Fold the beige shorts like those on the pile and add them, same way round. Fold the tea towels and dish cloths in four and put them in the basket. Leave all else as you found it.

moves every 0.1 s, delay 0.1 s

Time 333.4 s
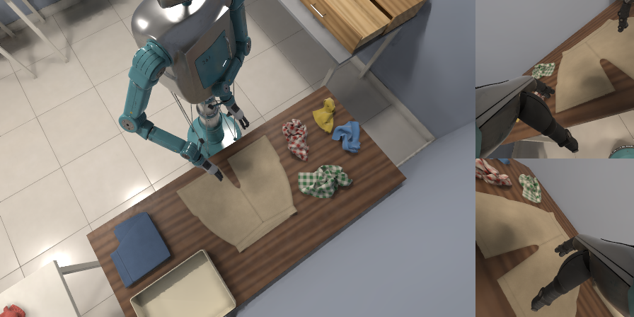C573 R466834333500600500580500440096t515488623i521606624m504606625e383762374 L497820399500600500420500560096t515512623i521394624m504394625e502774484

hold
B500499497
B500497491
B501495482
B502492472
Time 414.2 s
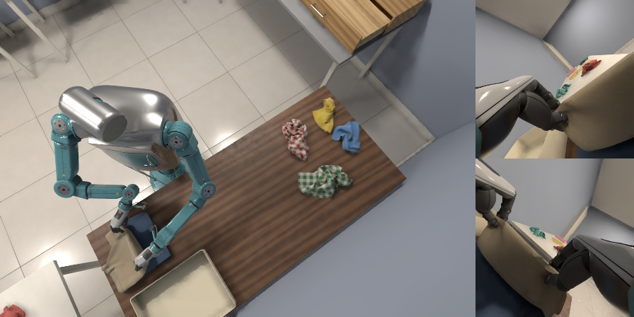C573 R353839257485585450449450430002t512528624i521545624m504546625e301799307 L380839216461581456554559560001t520469624i521452625m504455625e458811307

hold
hold
R504502503 L504503502499500500500
R508505506499500500500 L509506504499500501500
R512509508 L513509507499500501500
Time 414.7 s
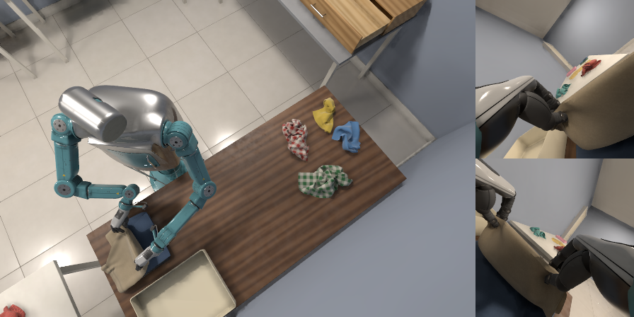C573 R353840258485585450449450430002t512528624i521544624m504546625e302799307 L381840217461581456554559560001t520469624i521452625m504455625e459811307

R514511509499500500500 L515511509498500501500
R515511510499500501500 L515513510498500502500
R516511511 L516512510498500502500
R516512511499499500500e515515511 L516512510
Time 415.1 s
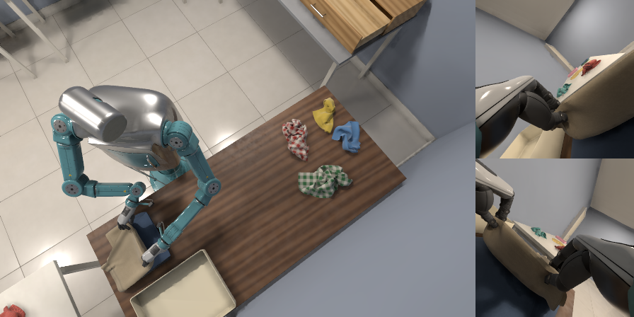C573 R359844261484584449450448431002t512528624i521545624m504546625e308803309 L387844221459579454552562559001t520469624i521452625m504455625e464811311

R515511510e514518516 L515512509498500501500
R515511510499500500500e514518517 L515512509498500502500
R515511510498500501500e516516517 L517512510498500502500
R516512511e515515517 L517512510
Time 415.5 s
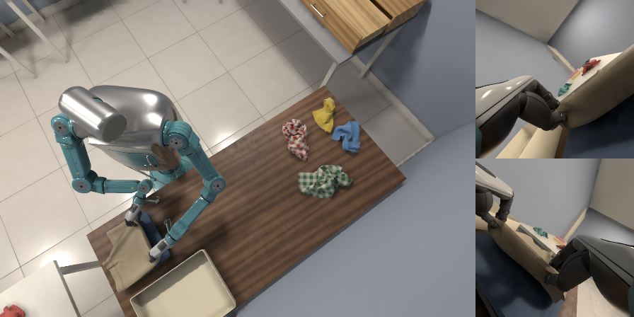C573 R366849265484584448450447431002t512529624i521545624m504546625e314809314 L393849225457576452551564557001t520469624i521452625m504454625e470810314

R515511510e515514517 L515511509499500501500
R512509509e512511515 L512510507499500502500
R509506506499499500500e508508511 L509507505
R505503503 L505503503499500500500
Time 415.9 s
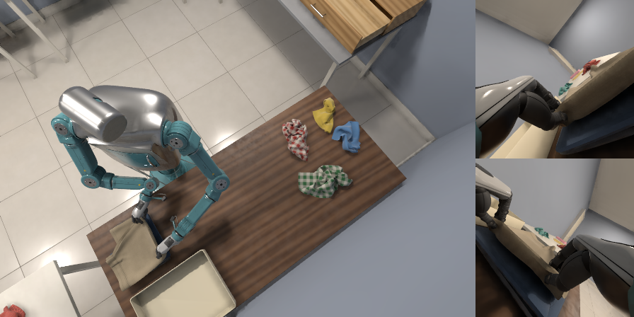C573 R371853269483583447450446432002t512529624i521545624m504546625e320815321 L399853228456575451550566556001t520469624i521452625m504454625e476808316

hold
R500500501500500500500
hold
hold
R502501502 L502501501
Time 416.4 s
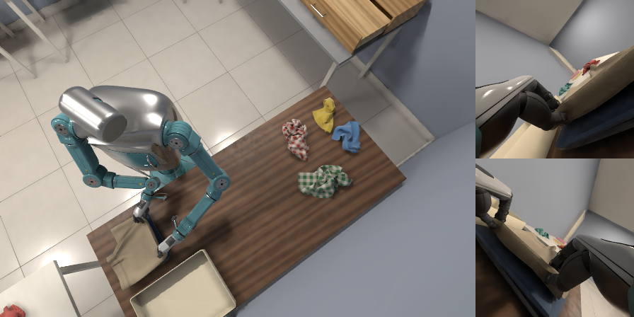C573 R372854270483582446451445432002t512529624i521545624m504546625e322816323 L400854229456574450550567555001t520469624i521452625m504454625e477808316

R504503504e504504507 L504502502
R506503505e506506510 L505503503
R506502504e506505509 L505502503500500501500
R504502502500500500500
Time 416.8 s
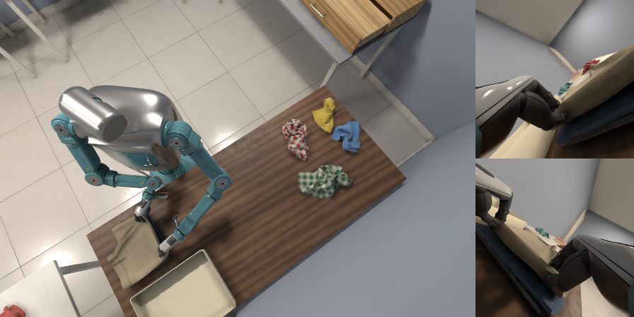C573 R374855271483583446451445432002t512529624i521545624m504546625e323817325 L401855230456574450550567555002t520469624i521452625m504454625e477807317

L501501500
R500500501
hold
Rt507538484 Lt500461482m501511493
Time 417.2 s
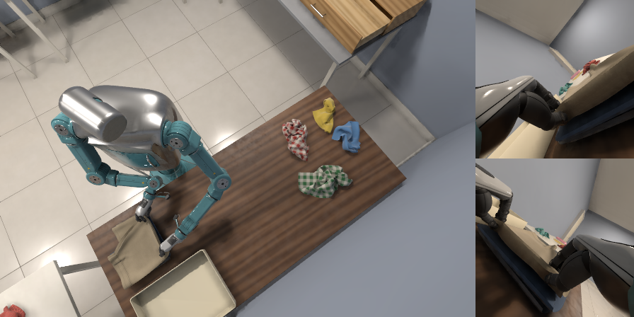C573 R374855271483582446451445432002t512529624i521545624m504546625e324818326 L402855230455574450549567555001t520469624i521452625m504454625e478807317

Rt505529490i499489494m501497496 Lt499471489i498515493m500502497
R500500500501499500500t503508498i500514502m500512499e499503504 L501500500500500499500t496493498i500492500m500483502
Rt503491501i501527502m500522501 Lt495511500i500479501m500471502
Rt502486501i502526500m500520500 Lt496514500i501475499m501476500
Rt501483501i501521499m500520500 Lt497516500i500477498m501483498
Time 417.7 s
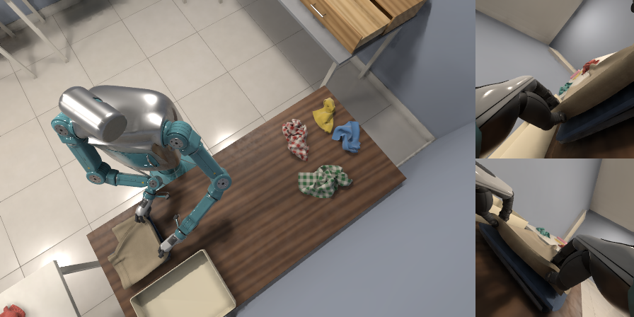C573 R374855271483583447451446431010t515532623i520557626m504557624e324819327 L402855230456575450550567555012t517468624i521443626m504440626e478807317

Rt500493500i500508499m500510500 Lt499508500i500490499m500495499
Rt500499500i500501500m500505501 Lt500501500i500498500
Rt500502500m500500501 Li500502501
Lm500501500
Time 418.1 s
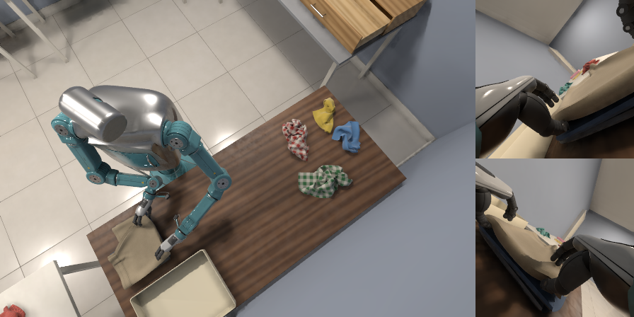C573 R374855271483583447451446431042t515518624i521575625m504575625e324819327 L402855230456575450550567555042t515482624i521424625m504425625e478807317

hold
Li500501500
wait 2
R506497505500499500500e503503506 L505497504500499500500
R512494509501497499500e506506512 L510495508501498499500
R515492510502495498500e505507514 L515492511502497498500
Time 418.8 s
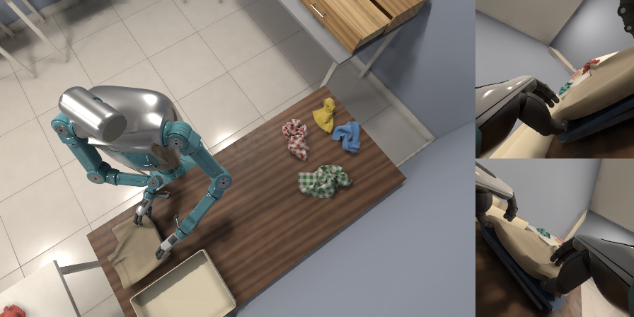C573 R376854272484583447452446431040t515519624i521574625m504574626e324819328 L403855231456575450549566556041t515481624i521426625m504425625e479807318

R513491508502495498500e502506512 L515489512504496497500
R509490506502495499500 L513486511507495496500
R505490503503495499500 L512484510510494494500
R502491500503495498500 L512482509511492493500
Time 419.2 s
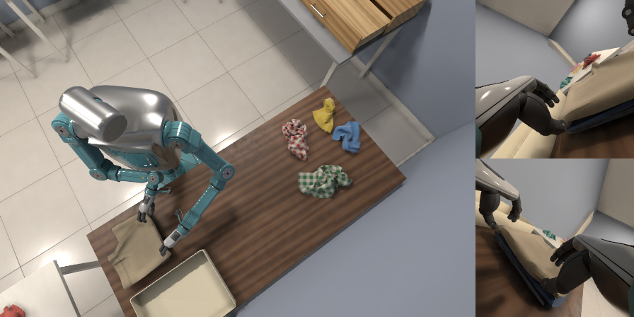C573 R381851276489585449456450426040t515519624i521574625m504574626e325821332 L409850236463581454549559564041t515481624i521426625m504425625e481811329

R502491499503495498500e494501503 L513481508511492493500
R502491500503495498500e496503505 L512479507511492493500
R502491500503496498500e496502504 L510477507512492493500
R501491498503496498500e496501500 L508475506512491493500e490504491
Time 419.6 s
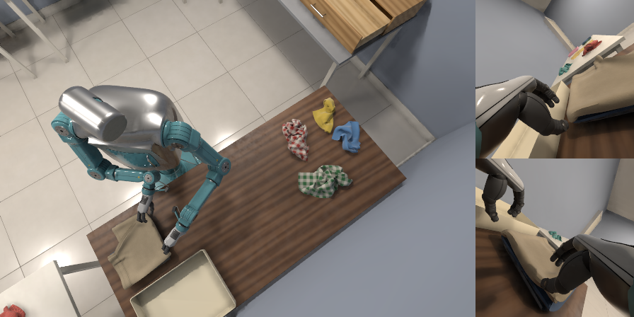C573 R382847276495588452460455420040t515519624i521574625m504574626e323822333 L415842240476590465546543578041t515481624i521426625m504425625e476817337

R502491498504495498500 L507473505512492493500e491500484
R501491498504495499500 L505472505512492493500
R501492498503496499500 L504471504511493493500
R501494497502497499500 L502476503510494494500
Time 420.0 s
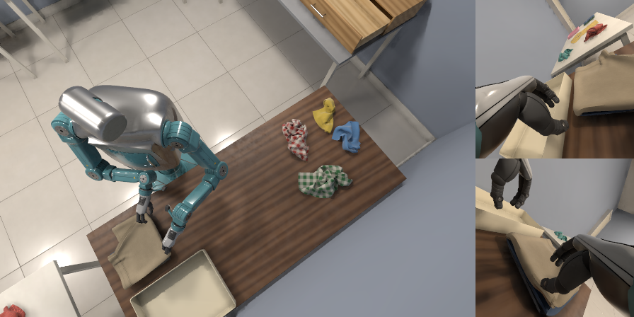C573 R383843275500590457465460415040t515519624i521574625m504574626e321821332 L418830243489597478539524589041t515481624i521426625m504425625e472817331

R501495498502497499500 L501482502507496495500
L500490501504498497500
hold
hold
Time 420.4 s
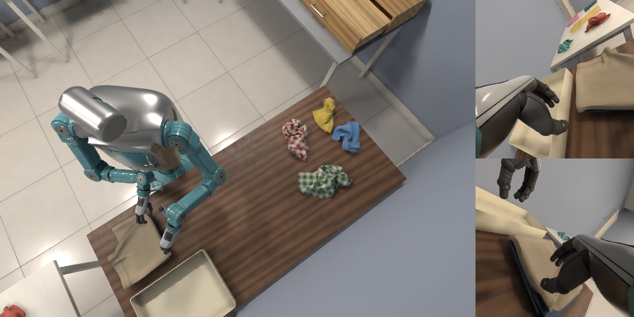C573 R383841275503591459467462413040t515519624i521574625m504574626e319821331 L419824244495599486536514592041t515481624i521426625m504425625e470815322

hold
B499501501
B495507508
B489518522
B481529538
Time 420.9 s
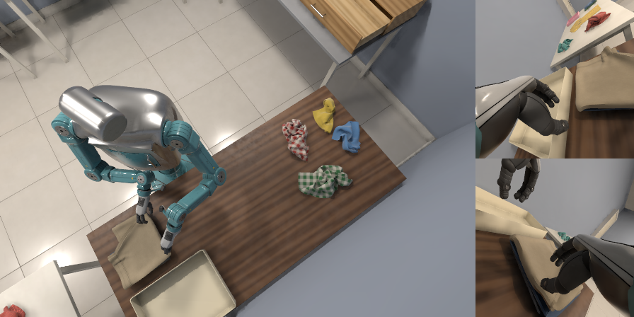C573 R384842275503591459467462413040t515519624i521574625m504574626e321821331 L419824244495599487535514592041t515481624i521426625m504425625e471815323

B473539551
B468545559
B466548562
R500500500 B466548562
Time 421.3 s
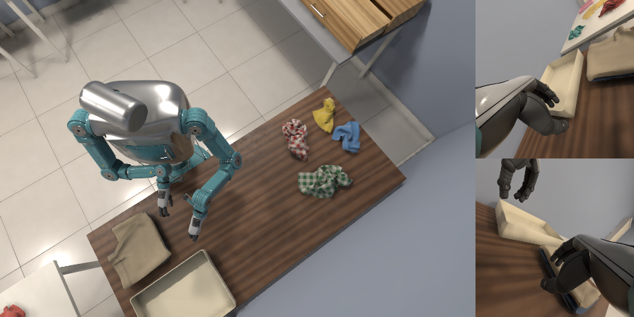C573 R415842286509591460480462409040t515519624i521574625m504574626e344821333 L455824261497599486521514597041t515481624i521426625m504425625e494815346

B469544557
B475536548
B482526535
B490515520
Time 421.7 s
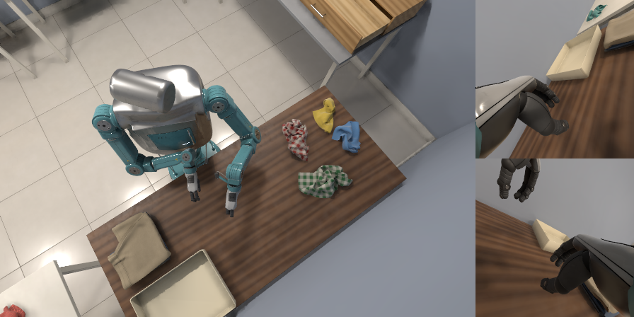C573 R450841306515591462496462408040t515519624i521574625m504574626e371821339 L494824288499599485504515599041t515481624i521426625m504425625e517815378

B496507509
B498511513
B495524528
B491539544
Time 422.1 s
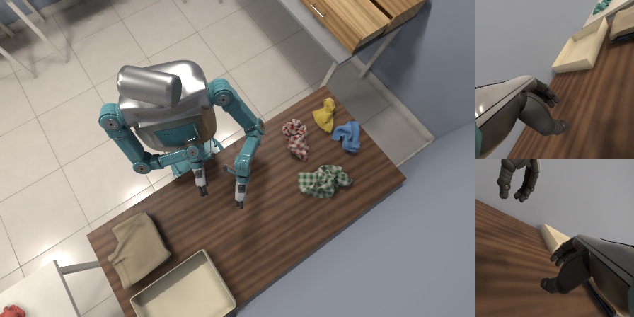C573 R457842311517591463500462407040t515519624i521574625m504574626e379821341 L501824295500599486500514599041t515481624i521426625m504425625e522815388

B487550555
B485556562
B485558564
B486555562
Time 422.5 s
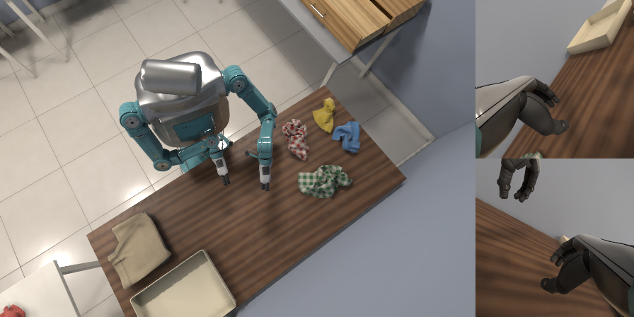C573 R490842329523591466515462409040t515519624i521574625m504574626e406821346 L536824321503599486484514598041t515481624i521426625m504425625e541815414

B487549555
B490539544
B493526530
B497511514
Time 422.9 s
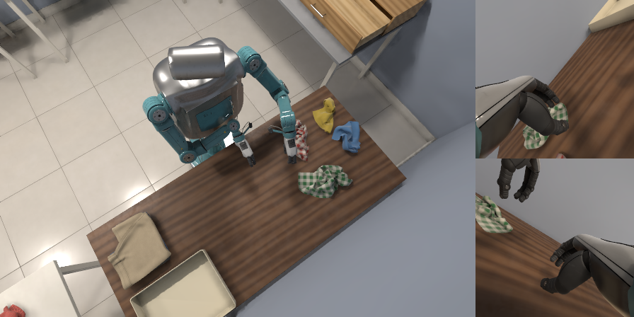C573 R520842354528591470530462413040t515519624i521574625m504574626e435821356 L567824354505599486468515594041t515481624i521426625m504425625e556815446

hold
hold
hold
hold
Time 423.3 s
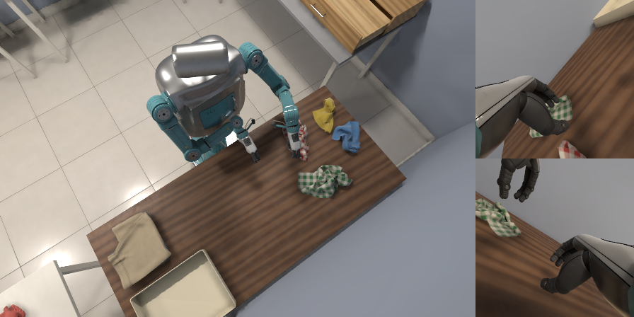C573 R523842357529591471532462413040t515519624i521574625m504574626e438821358 L570824358505599487466514593041t515481624i521426625m504425625e557815450

hold
hold
R498499491502497500500t500498500i500502500m500502500 L509507491501497500500t500499500i500501500m500502500
R497497481503493500500t500492500i500508500m500508500 L519515483502493501500t500497500i500502500m500501500
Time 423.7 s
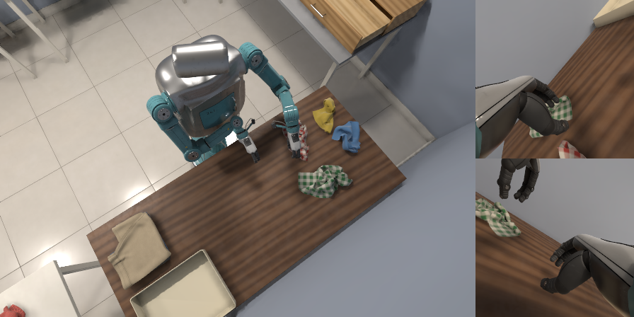C573 R523842357529591471532462413040t515519624i521574625m504574626e438821358 L570824358505599487466514593041t515481624i521426625m504425625e557815450

R494495470504490500500t500487500i500513500m500513500 L526522474502490502500t501488498i500507499m500504499
R491493466505487500500t500487500i500513500m500513500 L530526470502489502500t500498500i500501500m500501500
R489491465506486499500e467485462 L529527471503488501500t501491498i500506499m500504499
R488489466506486499500e466481462 L526526475503487501500t500505501i500498501m500499501
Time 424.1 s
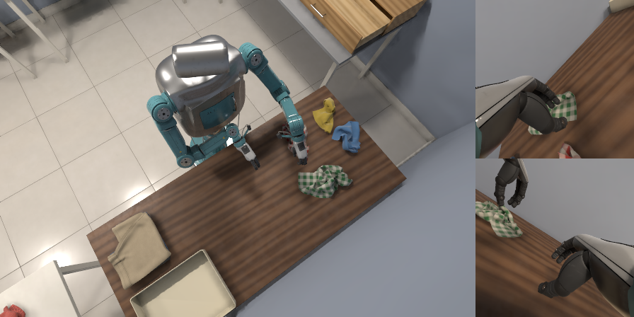C573 R521840347532593481544467417063t515508624i521586625m504586626e429819347 L580833349504599491454510588030t515474623i521430625m504428625e556814441

R485487468506487499500e464479466 L522526479502487501500
R483486471507487498500e462477470 L517525483502488501500
R481485472507488494500e456476475 L513524486502491501500i500498500
R479484473506489491500e451474480 L510523489501495500500
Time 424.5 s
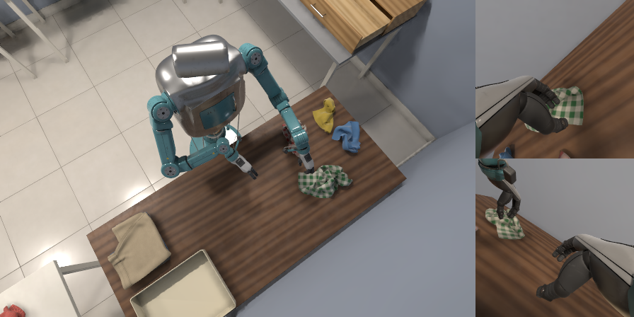C573 R515835334536593496560473424070t515504624i521589625m504589626e414810332 L590843340503600496439505579035t515478624i521429626m504428626e554813429

R477481473506489489500 L509522491500496500500
R476479474507489488500 L508522493500497500500
R474477475507489488500 L506521494501497500500
R474476476506490489500 L504520495501497501500
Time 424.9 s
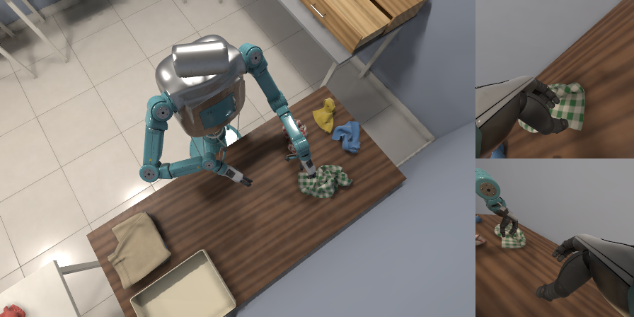C573 R507827323549586511567471432070t515504624i521589625m504589626e394798325 L594853336502600498433503575036t515479624i521428626m504427626e553811424

R478479480505492491500 L503516496500497501500
R484484486504494493500 L502511498500498500500
R492491493503497496500
hold
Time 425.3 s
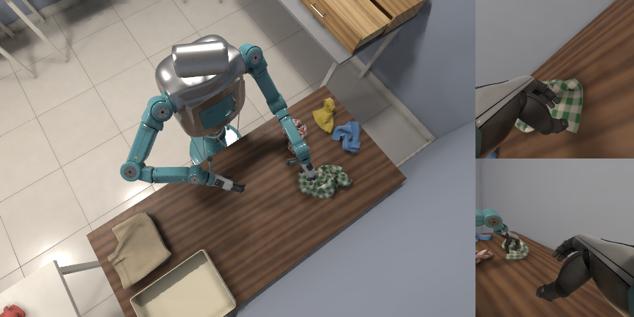C573 R498817316558578524571466438070t515504624i521589625m504590626e380784323 L595860334501600499431502572036t515479624i521428626m504427626e551810420

hold
hold
hold
L500505500
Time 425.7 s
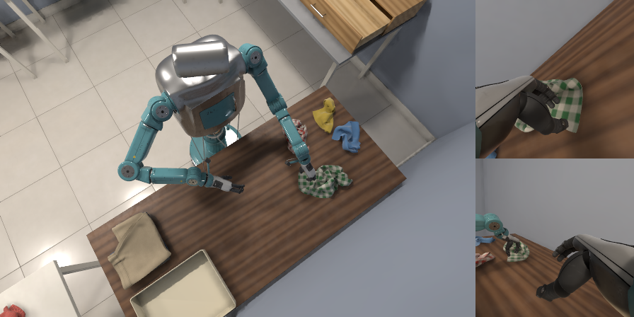C573 R497817315559577525571466438070t515504624i521589625m504589626e379782322 L595860334501600499431502572036t515479624i521428626m504427626e551811420

L501509501
L501513501
L501514500
L500513500
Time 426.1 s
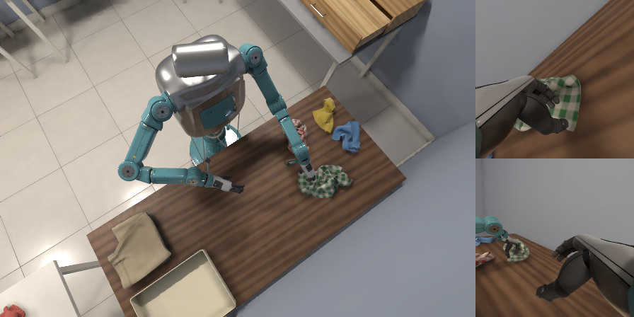C573 R497817315559577525571466438070t515504624i521589625m504589626e379782322 L596864335501600499431502572036t515479624i521428626m504427626e551811420

L501509500
L500505500
hold
hold
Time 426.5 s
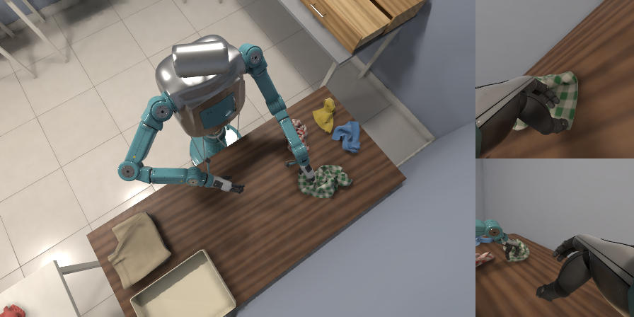C573 R497817315559577525571466438070t515504624i521589625m504589626e379782322 L596868334501600499431502572036t515479624i521428626m504427626e550811419

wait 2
L500501500
L500502500
L500503500
L500503500
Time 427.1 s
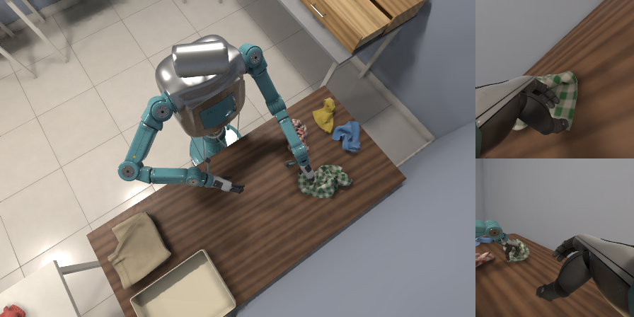C573 R497817315559577525571466438070t515504624i521589625m504589626e379782322 L596868334501600499431502572036t515479624i521428626m504427626e550811419

L500505500
hold
L500505501t500499500
hold
hold
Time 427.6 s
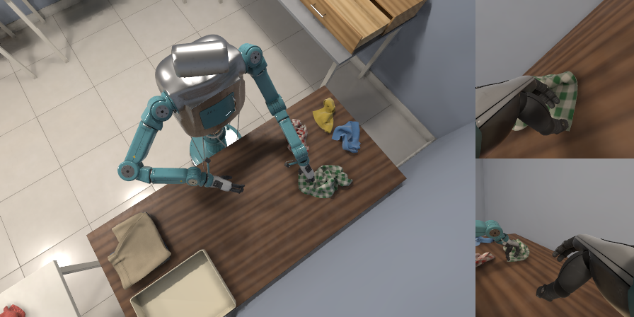C573 R497817315559577525571466438070t515504624i521589625m504590626e379782322 L596868334501600499431502572037t515479624i521428626m504427626e550810419

R500500500 Lt500495500i500505500m500506500
hold
L501504501i500506500m500506500
Lt501495500i500506500m500506500
Lt501495500i500506500m500506500
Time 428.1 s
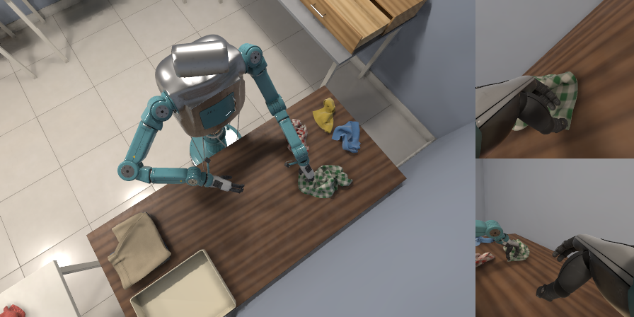C573 R497817315559577525571466438070t515504624i521589625m504589626e379782322 L596868334501600499431502572029t515477624i521433626m504433626e550810419

Li500506500m500506500
L500504500t500495500i500506500m500506500
Lt500494500i500506500m500506500
Lt500494500i500506500m500506500
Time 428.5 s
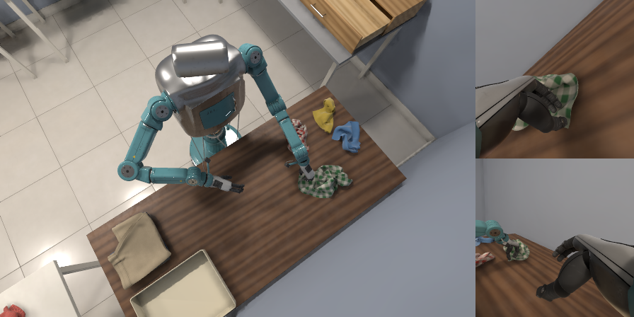C573 R497817315559577525571466438070t515504624i521589625m504589626e379782322 L596868334501600499431502572018t515474625i521440626m504441626e550810418

Lt501494500i500506500m500507500
Lt501493499i500506499m500507499
Lt501493499i500507499m500507499
Lt500494500i500506499m500506499
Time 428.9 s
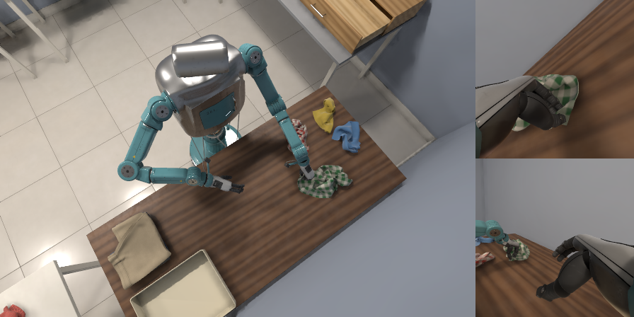C573 R497817315559577525571466438070t515504624i521589625m504589626e379782322 L596868334501600499431502572005t515468624i521448625m504449626e550810418

L500504501t500495500
Lt500495499m500502499
Lt501486496i499509497m500506498
Lt502479493i498514494m501508496
Lt502478492i498515494m501509496
Lt502477492
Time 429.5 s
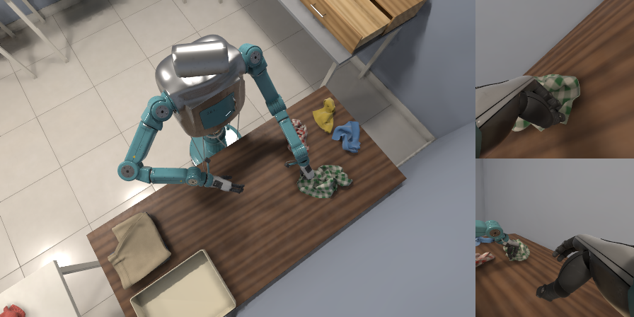C573 R497817315559577525571466438070t515504624i521589625m504589626e379782322 L596868334501600499431502572000t515466625i522450625m504452626e550810418

L500505501
hold
L500505501
hold
L501504500
hold
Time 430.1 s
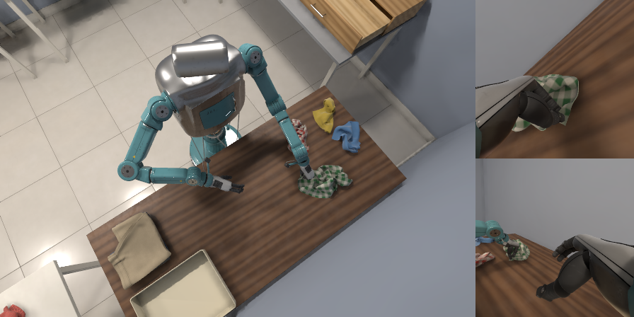C573 R497817315559577525571466438070t515504624i521589625m504589626e379782322 L596868334502600498431502572000t514466625i517452625m505452626e550810418

hold
hold
L501504500
hold
hold
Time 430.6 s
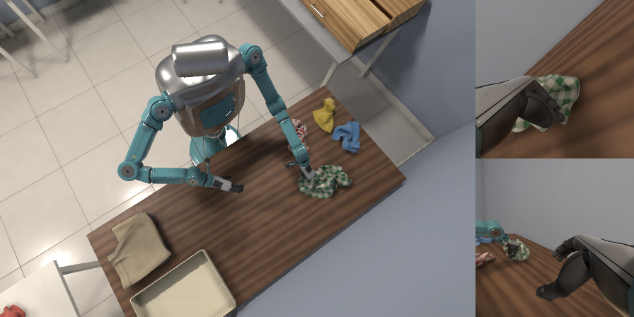C573 R497817315559577525571466438070t515504624i521589625m504589626e379782322 L596868333502600499431502572000t514466625i517452625m505452626e550810418

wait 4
L499498501500500500500
L498491501499500499500
L498483501498501499500
L496477502498501498500
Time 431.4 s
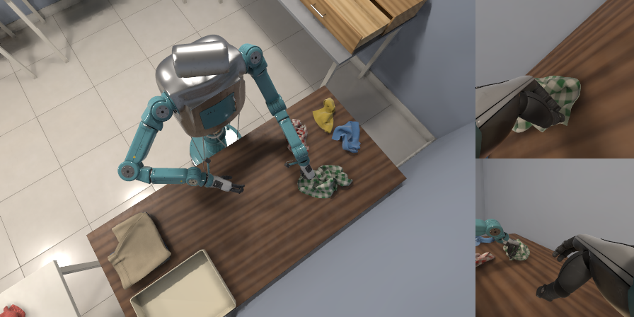C573 R497817315559577525571466438070t515504624i521589625m504589626e379782322 L596866333502600498431503572000t514466625i517452625m505452626e550810419

L496475502498501498500
L496475502498501498500
L496476502498501499500
L496477502498501499500
